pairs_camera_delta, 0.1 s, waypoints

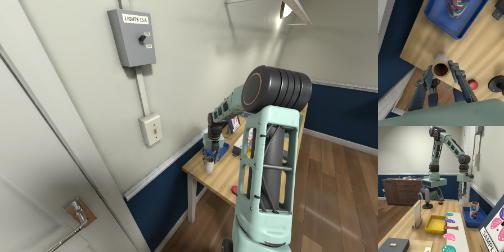R 123 201 768, -1 83 56, 99 -7 13, 46. Base. Camera 686, 0 -83 -56

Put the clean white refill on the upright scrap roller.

position x=+5 y=-22 z=-16 rotation rx=-0.2 ry=+0.5 rz=+0.0 grip=-4 | base forward=+0 left=+0 turn_left=+0.0
